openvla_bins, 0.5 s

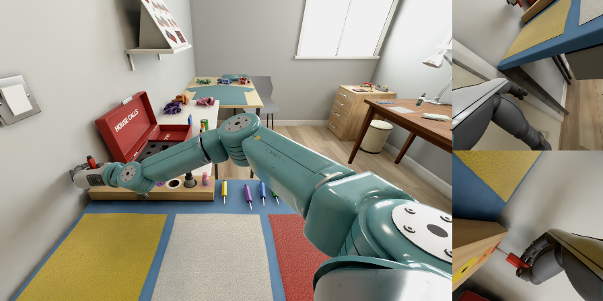R -411 54 577, -54 -29 79, -84 27 -47, 14, tips 15 30 125, 21 57 126, 4 59 125. L -248 450 258, 2 86 51, 77 32 -56, 96, tips 15 12 123, 21 -106 124, 4 -106 125. Base. Head -50 32. Camera 1312, 0 -85 -53

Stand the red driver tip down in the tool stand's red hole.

128 131 130 128 128 128 0 128 128 128 128 128 128 128 128 128 128 128 128 128 128 128 255 128 128 128 128 128 128 128 128 128 128 128 128 128 128
